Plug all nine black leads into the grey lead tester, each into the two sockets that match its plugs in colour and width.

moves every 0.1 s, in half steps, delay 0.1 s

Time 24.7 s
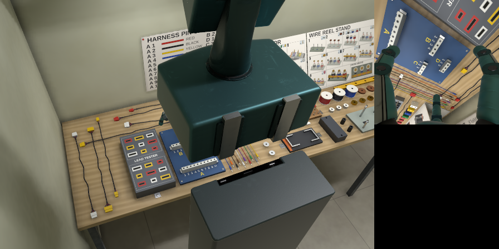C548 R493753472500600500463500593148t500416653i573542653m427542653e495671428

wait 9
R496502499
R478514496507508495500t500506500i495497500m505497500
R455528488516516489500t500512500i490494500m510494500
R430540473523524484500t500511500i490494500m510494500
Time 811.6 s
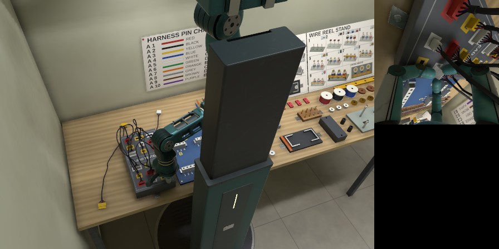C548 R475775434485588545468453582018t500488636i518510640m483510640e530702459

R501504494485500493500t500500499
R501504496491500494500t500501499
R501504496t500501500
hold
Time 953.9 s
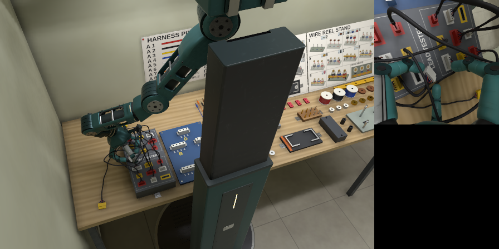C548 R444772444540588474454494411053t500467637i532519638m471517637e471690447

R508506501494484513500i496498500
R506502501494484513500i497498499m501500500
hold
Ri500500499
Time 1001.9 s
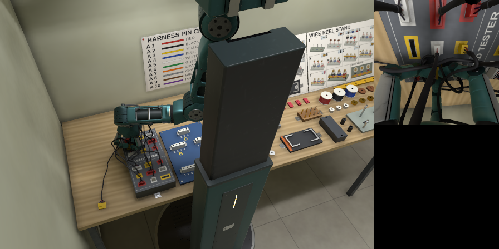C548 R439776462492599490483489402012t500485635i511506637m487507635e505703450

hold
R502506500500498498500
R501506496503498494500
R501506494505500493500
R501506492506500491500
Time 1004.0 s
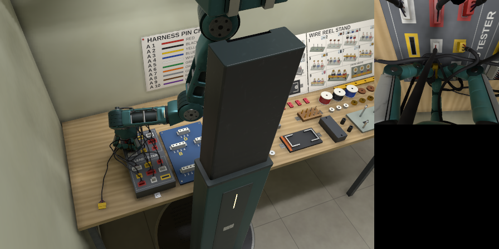C548 R439776462498600495483494402010t500484636i510506636m489506635e501702450

R502504500
hold
hold
R502502500
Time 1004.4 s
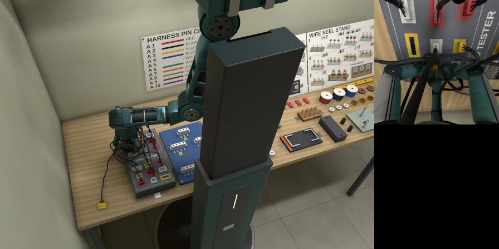C548 R439776462498600494483494402010t500484636i510506636m489506635e501702450

R502498500
R502496502
R502494502i481489483m517490486
R502492500
hold
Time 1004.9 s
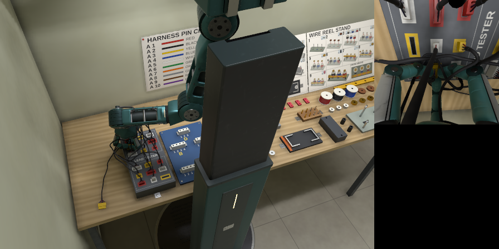C548 R439776462498600494483493402009t500485637i510506637m490506636e501702450

R504494503t500517488i481489482m517490484
R504494503
hold
hold
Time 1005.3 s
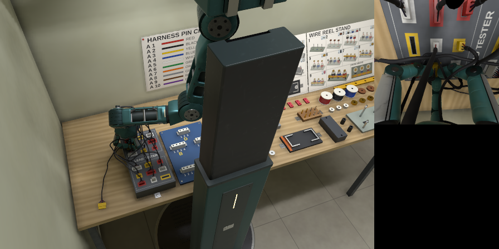C548 R439775462498600494483493402008t500485638i509505638m490506636e502702450

R504494503i480488481m518490484
R502492502
hold
R502490502
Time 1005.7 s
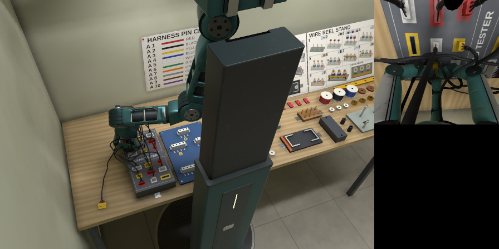C548 R439775462498600493483493402008t500485638i509505638m491505636e501702450

hold
Rt500518486i479488480
hold
hold
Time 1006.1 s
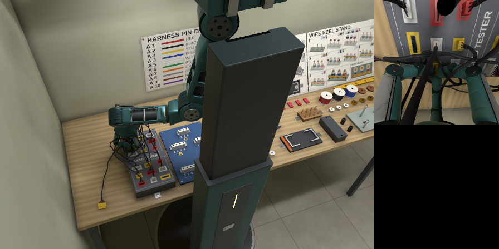C548 R438774462498600494483493402006t500485639i509505638m493504634e502702450

R502500500
hold
R502502500
R502504500
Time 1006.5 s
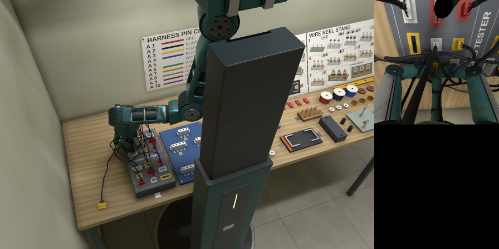C548 R439774462498600494483493402006t500485639i509505638m494504634e502702450

R500506500500500498500
R500510500501500496500
hold
R502512500499498496500
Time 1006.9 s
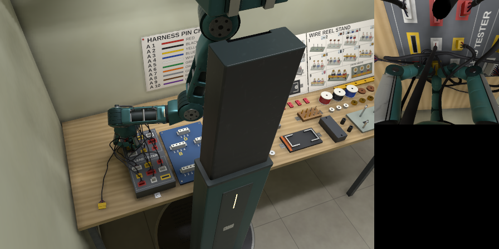C548 R438774462499600495483494402006t500485639i509505638m494504634e500702450

hold
R502512500
hold
hold
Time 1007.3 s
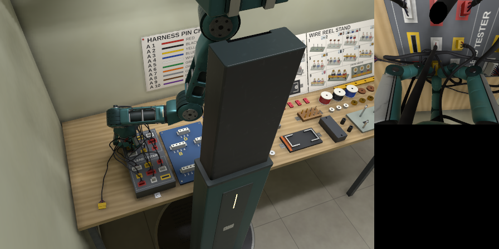C548 R438774462500600495483495402006t500485638i509505638m494504634e499702450

R502508500
R502506500
R502504500
R502500500
R504498501
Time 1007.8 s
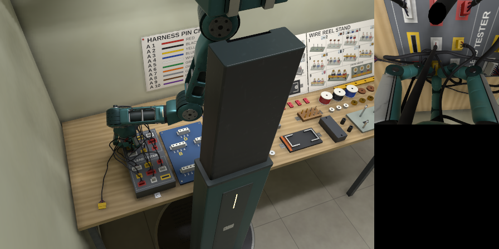C548 R438774462500600495483495402006t500485639i509505638m494504634e500702450

R502496500500500498500
R502494500
R502494500502498498500m514492488
hold
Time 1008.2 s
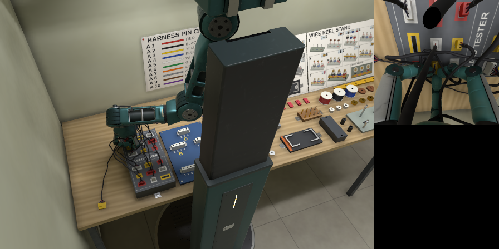C548 R439774462501600495483495402004t500484639i509505638m496503632e500702450

hold
hold
Rt500518487i480488482m501499502
Rt500520485i478487480m501499502
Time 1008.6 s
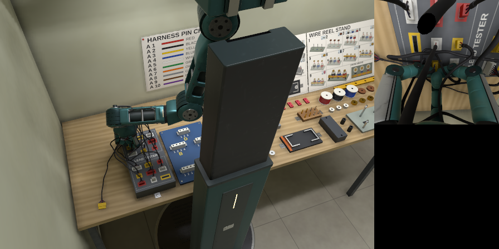C548 R439773462501600496483496401005t500485639i509505638m506497623e500702449

hold
R502500498501500496500m502499501
R500500498504500489500t500521484
R500500498507500485500
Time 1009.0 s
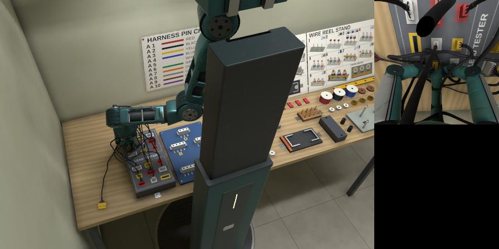C548 R439773462502600496483497401005t500484640i508505639m506496625e499702449

R500500498509500483500
R501500496509500483500i477487479m502499500
R501500496507500483500
R502500498504500487500
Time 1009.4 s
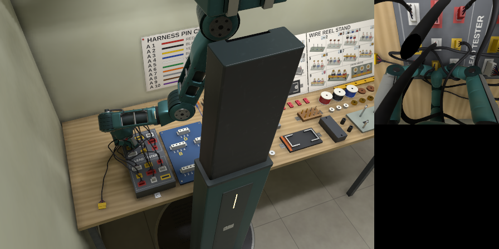C548 R438773461513599503483505402006t500485640i508505639m507496625e492700448

hold
hold
R504500499500500498500
R504504499501500496500
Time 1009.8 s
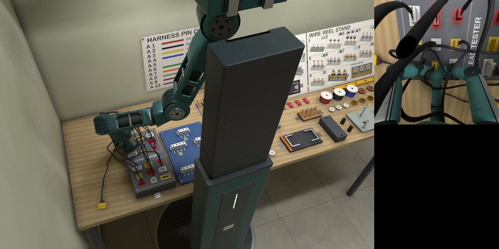C548 R438773461518598505484508402006t500484641i508505639m507496625e488699447

R502506498499500494500
R502508498
R504508499
R504508499
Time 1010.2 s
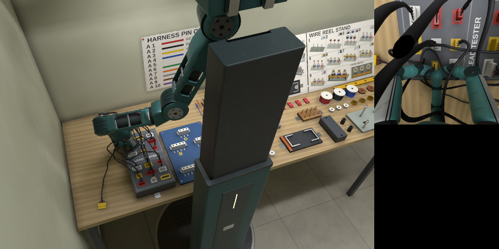C548 R438774461519598506484509402006t500484641i508505639m507496625e487698447

hold
R504508499
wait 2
R504510499498500498500
R505512497
R505512497
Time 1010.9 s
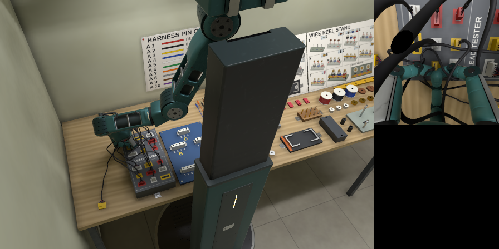C548 R438774461520598506484509402006t500484640i508505639m507496625e486698447

R505512497
hold
R505512497
R505512497
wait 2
R505514497
R505516497498500500500
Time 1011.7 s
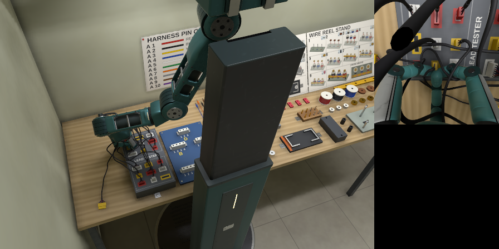C548 R438774461520598506484509402006t500484640i508505639m507496625e486698447

R505516497498500502500
R505518495
R505518497498502500500
R505518497
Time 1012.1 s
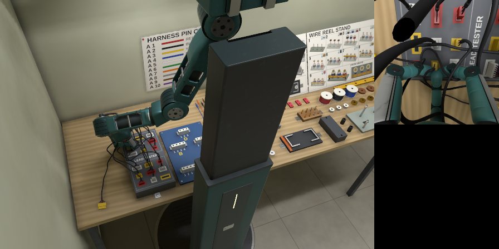C548 R438774461518598506484509402006t500484640i508505639m507496625e486698447

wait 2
R505514497
R505510497
R504508499
R504506499
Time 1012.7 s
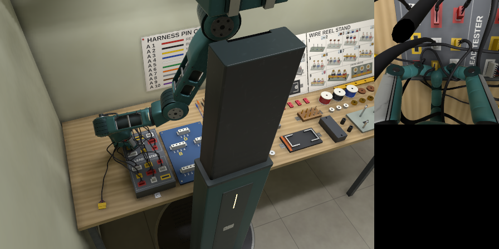C548 R438774461519598506484509402006t500484640i508505639m507496625e487698447

hold
hold
R500500500500500500500
hold
hold
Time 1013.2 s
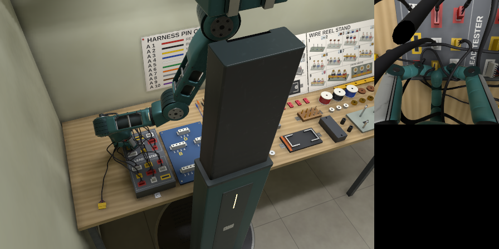C548 R438774461518598507485510402006t500484641i508505640m507496625e487698447

hold
Rt500521484i478487479
Rt500514489i487493486m493504504
Rt500503494i501500494m483510509
Rt500497496i508504497m479512510
Rt500496497i508504498m481511510
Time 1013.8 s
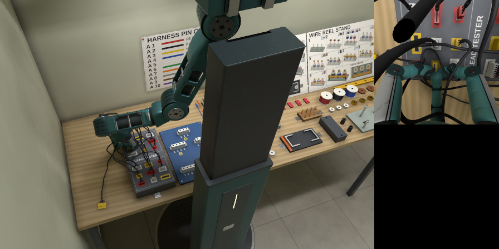C548 R438774461518598507484509402003t500485639i509505639m503498627e487698447

Rt500496499i506504499
Rt500498499i502501500
hold
hold
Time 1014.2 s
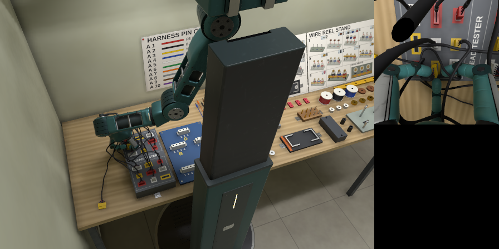C548 R438774461518598506484509402021t500481636i516509636m485509636e487698447

hold
Rt500500501
R502502500498500500500t500501501
hold
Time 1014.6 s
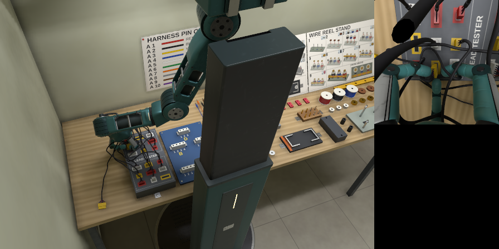C548 R438774461518598506484509402021t500480636i516509636m484509636e487698447

R502502500
R502502498498500500500
Rt500501500
hold
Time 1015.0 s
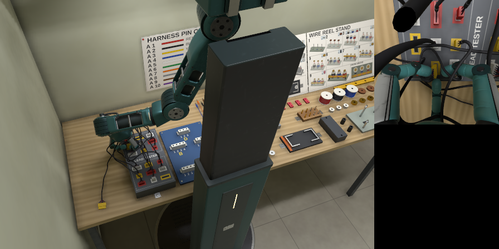C548 R438774461518598505484508402021t500481636i516509636m484509636e487698447

hold
R502500500494500509500
R502500500489500518500t500502500
R502502502488500522500
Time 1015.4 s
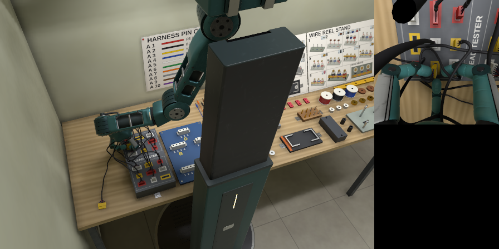C548 R438774461516599504484506402021t500481636i516509636m484509636e489699447

R502504502488502520500
R502504500494502513500
R500502498497500506500t500501501
R498502498
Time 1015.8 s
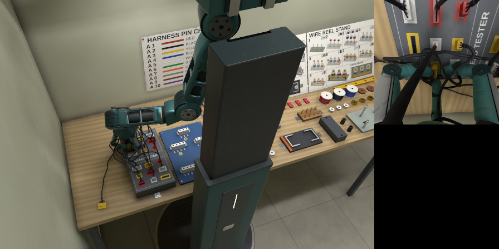C548 R439775461502600497482497402020t500482636i516509636m484509636e498702449

Rt500500501
hold
Rm501500500
R500502500498500500500t500501500i496498500m504497500
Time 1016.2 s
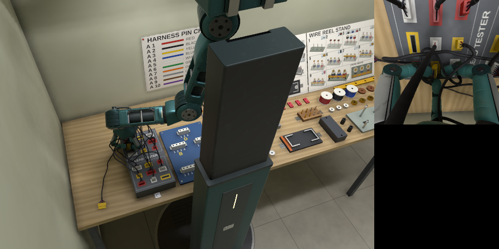C548 R438775461502600496483497402020t500482637i516509636m484509636e499702449

R500502500494500501500t500500499
R500502500494500501500i496498500m504497500
Ri496498500m505497500
Rt500500501i496498501m501500500
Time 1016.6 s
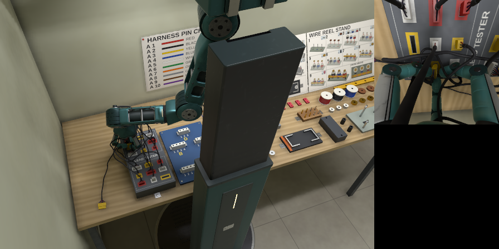C548 R438775461501600493483494402015t500482636i512507636m488507637e499702450

Ri496498500
Ri495497500
Ri495497500
Ri495497500
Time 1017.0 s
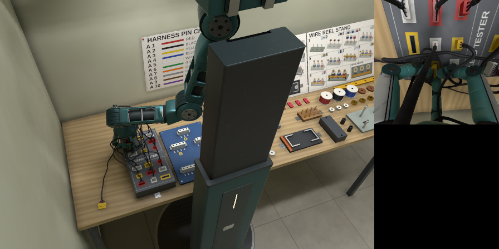C548 R438775461501600493482494402011t500481637i508504637m488507637e499702450

Rt500503498i497498497m503498498
Rt500506497i495497494m506496496
Rt500508496i493496492m508495494
Rm507496495
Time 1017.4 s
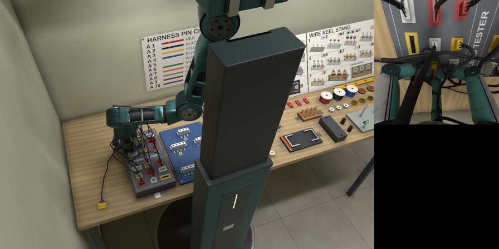C548 R439775461501600493483494402010t500481637i507504637m489506636e499702450

R500502500i492496494
R500502498502498502500
R501504496504498503500
R501504494506500503500
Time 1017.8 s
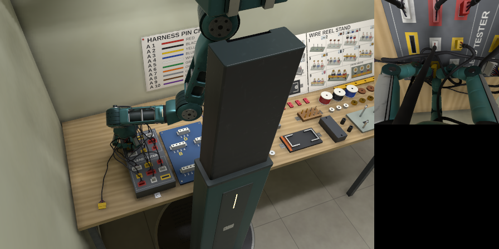C548 R439775461501600494483494402009t500481637i507504637m490506636e499702450

R503506494503500505500
R503506494503500505500
hold
hold
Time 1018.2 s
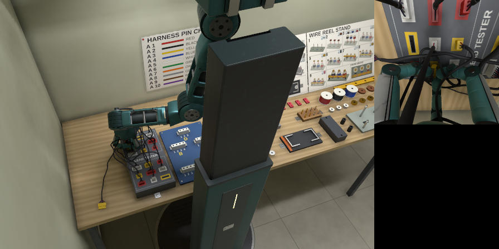C548 R439775461498600498483497401009t500481637i507504637m490506636e501702449

R501504496
R500502498500500498500
R502500498503500496500
R502500498503500494500
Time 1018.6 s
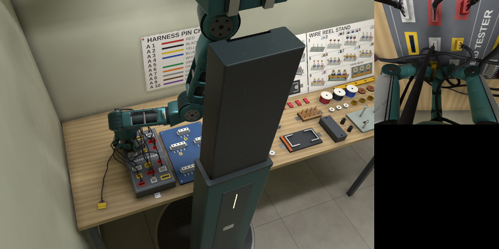C548 R439775461498600499483498401009t500481637i507504637m490506636e501702449

R502500498503500494500
R502502500503500496500
R504502501
hold
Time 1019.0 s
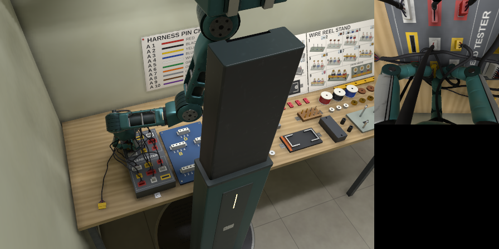C548 R439775461501600501483501401009t500481637i507504637m490506636e499702449

hold
hold
R502504498
R502506498
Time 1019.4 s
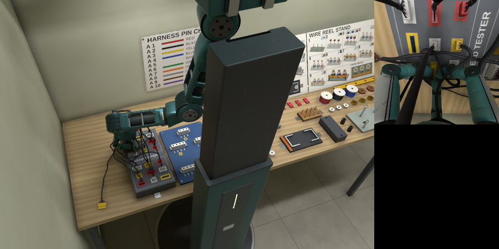C548 R439775461501600501483501401009t500481637i507504637m490506636e499702449

R502508498
R502508498
R501510496
hold
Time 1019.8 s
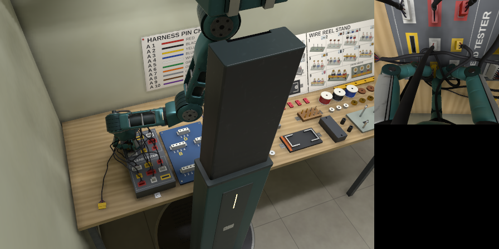C548 R439775461501600502483502402009t500481637i507504637m490506636e499702448

R502510498
hold
hold
R502512498t500511493i488493490m511494492
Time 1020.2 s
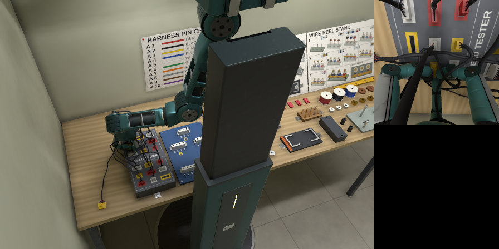C548 R439775461501600502483502402009t500481637i507504637m490506635e499702448

R503514496t500516490i483490484m516491487
R503516496498500500500t500516489i482490483m517490486
R503518496496500499500
R505520495
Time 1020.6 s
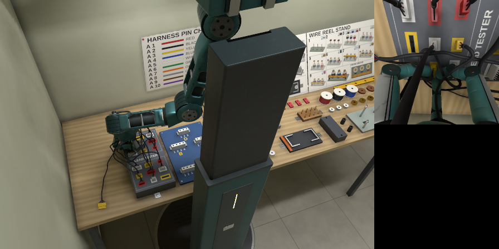C548 R438776461501600501483501401008t500481637i507504636m491505635e498702448

R505524495
R505526495498500500500
R505528495
R505530493
